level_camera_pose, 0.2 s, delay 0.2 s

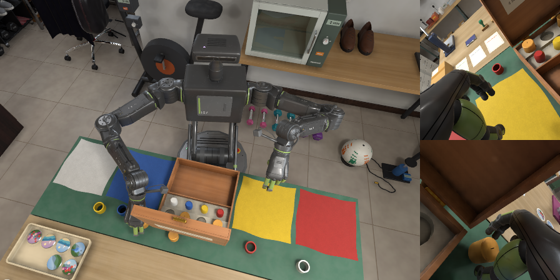R -267 1068 275, -9 100 0, -6 0 -100, 55, tips 15 12 124, 23 82 125, 6 81 125, -10 40 66, -21 39 60. L 241 916 404, -2 100 -2, 25 2 97, 51, tips 15 -14 124, 23 -80 126, 6 -80 125, -10 -41 66, -21 -39 60. Base. Camera 1864, 1 84 54, 100 -1 0
R433767319491600500494500400055t500500500i500500500m500500500r500500500l500500500 L560729351498600498525502597051t500500500i500500500m500500500r500500500l500500500 B500500500

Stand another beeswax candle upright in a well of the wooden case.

R433767319491600500494499400046t500506500i500495500m500496500
